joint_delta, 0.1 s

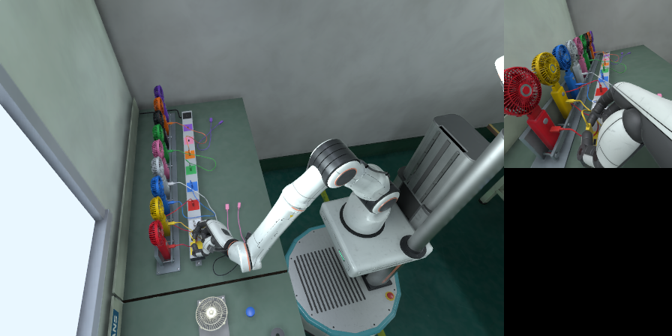R joints -11 35 114 103 -60 41, 716 -79 69, 74 -13 -66, -17 -99 1, 1, tips 24 51 154, 26 83 157, 9 64 88, -15 61 79, -32 59 72. Torso joints 479. Base. Camera 615 476 1137, -15 -62 -77, -97 25 -1

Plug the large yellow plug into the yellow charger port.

R500500500501500499499t501506498i501494497m500500500r500500500l501500500 B500500500
